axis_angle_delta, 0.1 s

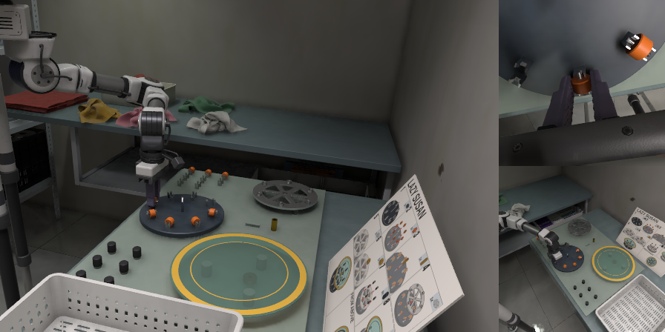R 516 -249 52, 0 0 -100, -60 -80 0, 20. Base. Camera 313 -1303 579, 40 84 -36, 91 -40 7

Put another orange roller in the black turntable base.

position: 0.0 0.0 -0.3; gripper: 0.0
